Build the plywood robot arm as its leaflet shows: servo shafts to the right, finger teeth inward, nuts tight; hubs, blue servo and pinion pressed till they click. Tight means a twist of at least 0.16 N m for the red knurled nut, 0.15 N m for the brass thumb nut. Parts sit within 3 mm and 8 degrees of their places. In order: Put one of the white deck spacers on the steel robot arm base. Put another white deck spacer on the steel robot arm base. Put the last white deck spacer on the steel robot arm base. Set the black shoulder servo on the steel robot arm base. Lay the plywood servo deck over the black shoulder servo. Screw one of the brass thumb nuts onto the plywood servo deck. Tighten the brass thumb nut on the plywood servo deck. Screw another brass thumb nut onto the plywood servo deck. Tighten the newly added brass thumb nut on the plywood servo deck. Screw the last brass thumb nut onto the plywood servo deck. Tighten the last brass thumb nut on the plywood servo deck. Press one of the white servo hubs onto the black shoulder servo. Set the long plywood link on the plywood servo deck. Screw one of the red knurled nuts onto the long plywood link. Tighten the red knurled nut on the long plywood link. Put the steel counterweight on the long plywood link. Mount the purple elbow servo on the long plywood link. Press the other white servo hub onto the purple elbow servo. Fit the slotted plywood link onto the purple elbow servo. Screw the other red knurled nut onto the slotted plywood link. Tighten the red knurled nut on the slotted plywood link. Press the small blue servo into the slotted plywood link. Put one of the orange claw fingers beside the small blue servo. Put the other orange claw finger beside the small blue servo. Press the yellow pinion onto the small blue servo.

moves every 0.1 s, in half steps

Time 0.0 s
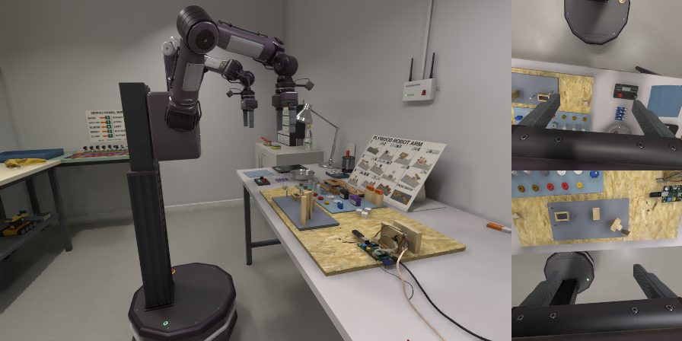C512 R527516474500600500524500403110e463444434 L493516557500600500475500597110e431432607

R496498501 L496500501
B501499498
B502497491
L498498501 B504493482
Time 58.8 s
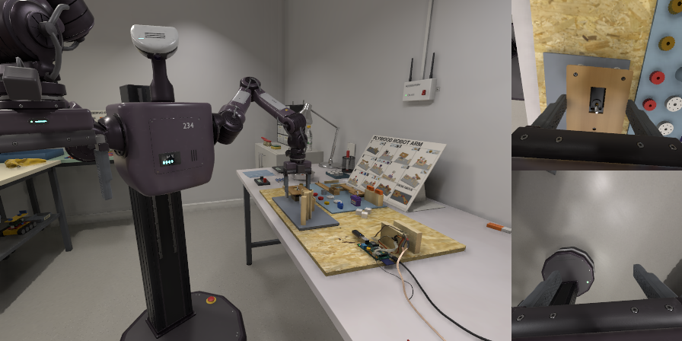C512 R431528330500600500426500433110e366456368 L545584509500600500598500521087e495473549

L498508501
L498510501
L498510501
L498510501
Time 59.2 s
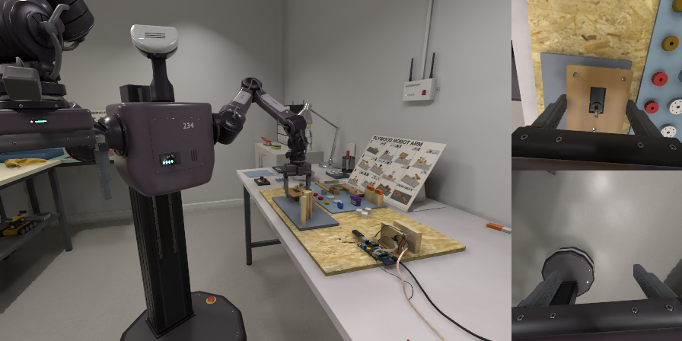C512 R431528330500600500426500433110e366456368 L545587509500600500598500521087e497474548

L498510501
L498508501
L498508501
L498498501
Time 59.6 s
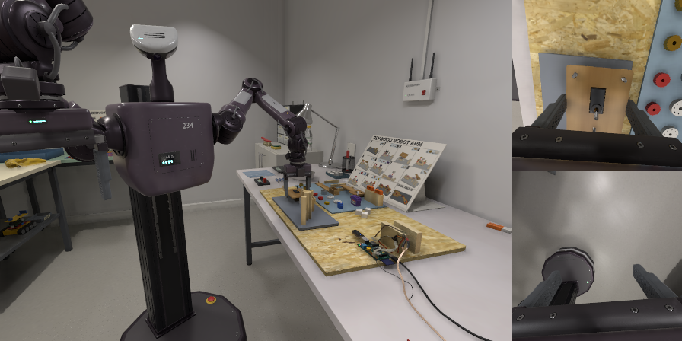C512 R431528330500600500426500433110e366456368 L544588509500600500598500521087e498475548

hold
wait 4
L498498501500500500510
hold
hold
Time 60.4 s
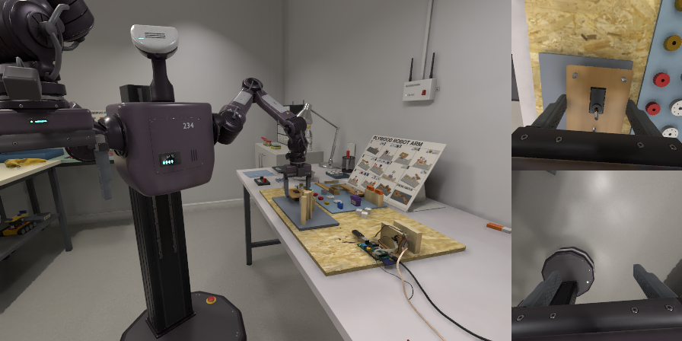C512 R431528330500600500426500433110e366456368 L545587509500600500598500521087e497475548

hold
hold
hold
L498490501
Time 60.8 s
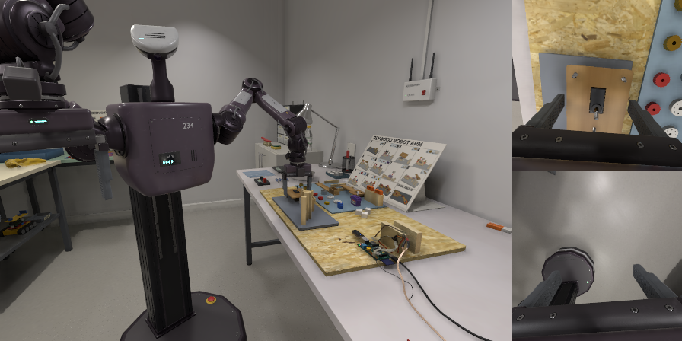C512 R431528330500600500426500433110e366456368 L545587509500600500598500521097e497475548

L498472501
L503456514500500500460
L511452543500500500460
L518460572500500500460
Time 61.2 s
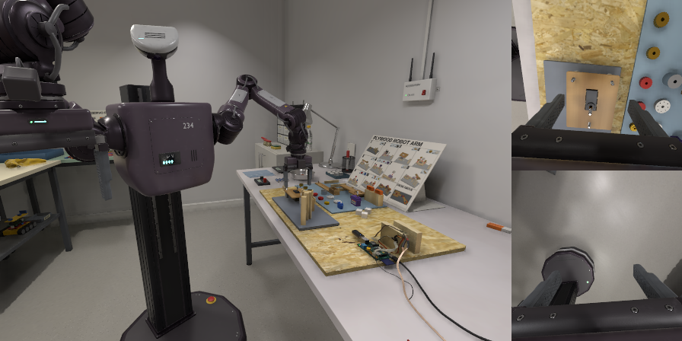C512 R431528330500600500426500433110e366456368 L546578516500600500598500521097e492471548

L523474587
L526484597500500500460
L527492599500500500460
L527498599502500499470
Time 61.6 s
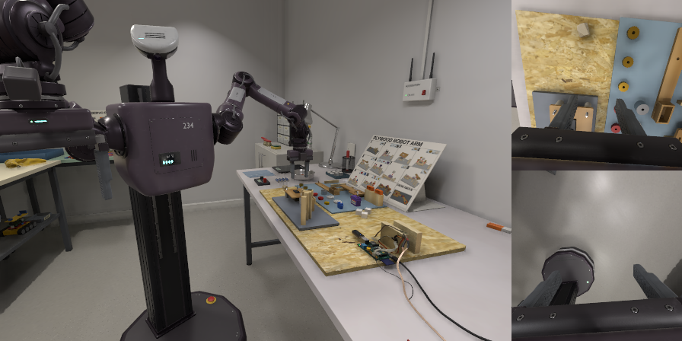C512 R431528330500600500426500433110e366456368 L552576537500600500598500521056e487468547

L526504597502500499500
L526508595
L525512593
L521514582
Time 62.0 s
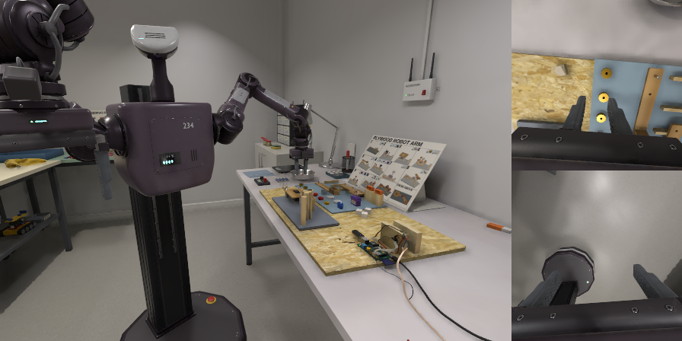C512 R431528330500600500426500433110e366456368 L558578557500600500598500521033e492469547

L515510560
L509506537
L502502516
hold
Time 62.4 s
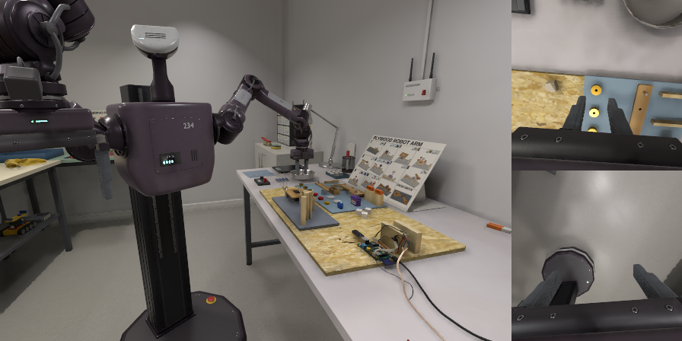C512 R431528330500600500426500433110e366456368 L560580564500600500598500521033e495472547

hold
hold
hold
L498518501
L497540499
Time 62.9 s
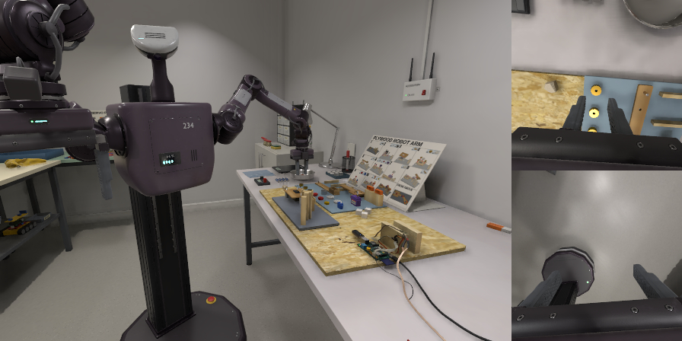C512 R431528330500600500426500433110e366456368 L559581564500600500598500521033e495472548

L499554498
L498556501
L498546501
L497532499
